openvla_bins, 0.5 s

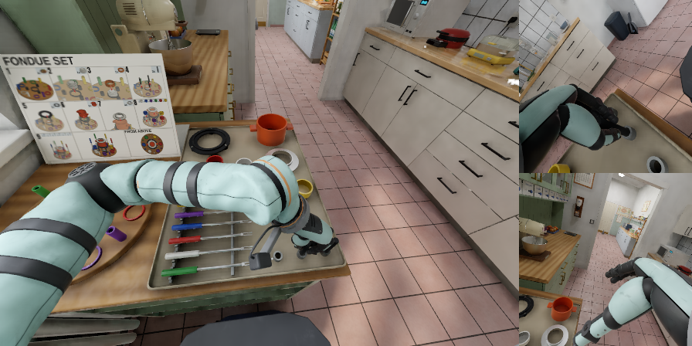R 191 -212 94, -47 30 83, 24 -86 45, 81, tips 13 -10 103, 18 89 104, 3 90 105. L 96 151 355, -3 65 76, -100 -5 1, 5, tips 13 -28 104, 20 -46 105, 6 -46 105. Base. Head -6 36. Camera 426, 2 -65 -76

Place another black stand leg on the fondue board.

128 128 128 128 128 128 255 128 128 128 128 128 128 128 128 128 123 108 106 128 127 127 0 128 128 127 128 129 127 128 129 127 128 128 128 128 128
